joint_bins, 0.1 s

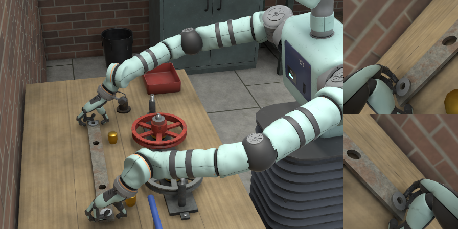R joints 75 39 -65 49 73 -54 49, 721 -232 4, 0 0 -100, 100 0 0, 32, tips 13 9 91, 13 70 92, 5 37 62. L joints 77 39 -70 48 77 -52 48, 724 236 5, 0 0 -100, -100 -1 0, 32, tips 13 -9 91, 13 -70 92, 5 -37 62. Torso joints 216. Base. Camera 767 1246 970, -18 -83 -53, -98 21 0

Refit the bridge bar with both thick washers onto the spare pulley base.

128 128 128 128 128 128 128 94 128 130 127 127 126 127 128 128 128 128 128 128 128 128 128 128 95 128 125 128 128 131 128 128 128 128 128 128 128 128
